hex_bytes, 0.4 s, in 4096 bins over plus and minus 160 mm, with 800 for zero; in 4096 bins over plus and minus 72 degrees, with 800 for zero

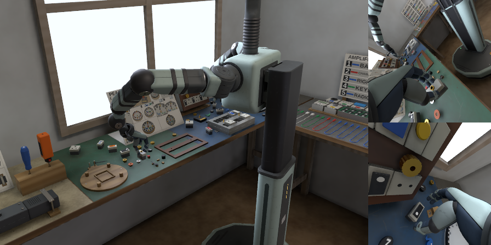R 193 738 2065, -1 100 0, 20 0 98, 58, tips 12 4 104, 20 75 106, 6 74 105, -8 34 55. L -206 693 1272, 1 100 0, -73 1 -69, 16, tips 11 -26 104, 19 -55 105, 4 -55 105, -8 -36 47. Base. Camera 800, -1 40 92, 100 2 0

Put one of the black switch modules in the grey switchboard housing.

81981691E8008007FA487800800800800800800800800800800800800800800800800800800FC4800800800800800800800800800800800800800800800
